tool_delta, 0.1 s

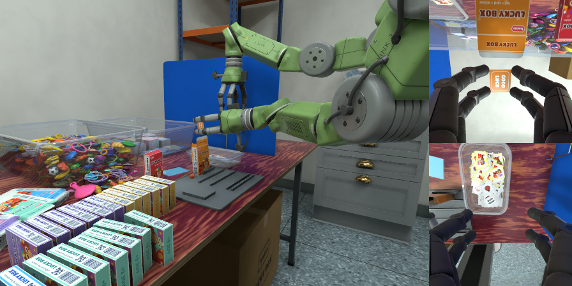R 68 69 963, 0 100 0, 52 1 85, 78, tips 18 -47 147, 18 47 147, -18 47 147, -18 -47 146. L -37 108 805, -83 18 53, -54 0 -84, 31, tips 18 23 147, 18 -24 146, -18 -23 146, -18 23 146. Base. Camera 269, 0 20 98, 100 -1 0

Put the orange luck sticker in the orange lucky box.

R500500500500500500501t500500500i500500500m500500500r500500500 L506500506500500500498t499500500i500501501m500502500r500498500 B500500500
